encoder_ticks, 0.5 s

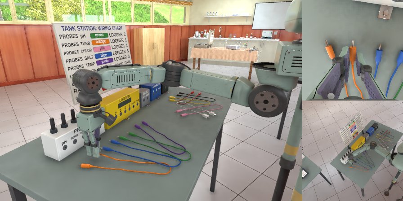R joints 9 96 -87 82 95 -94 65, 727 308 38, 0 0 -100, 12 -99 0, 12. Torso joints 618. Base. Camera 275 750 436, 44 -83 -34, -89 -47 0
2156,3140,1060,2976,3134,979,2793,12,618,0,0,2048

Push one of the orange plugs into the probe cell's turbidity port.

2116,3154,1065,2835,3137,957,2770,0,619,0,0,2048
